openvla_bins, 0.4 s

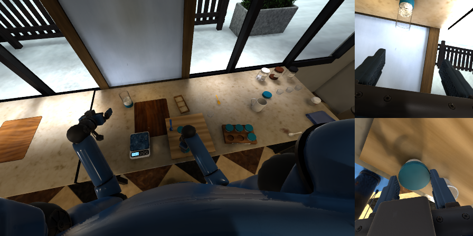R 57 193 850, 0 54 84, 57 -69 44, 55. L -422 -31 709, -15 -42 90, -98 16 -10, 94. Base. Head -10 57. Camera 893, 0 -54 -84

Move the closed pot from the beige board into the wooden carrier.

128 128 128 128 128 128 180 128 128 128 128 128 128 255 128 128 128 128 128
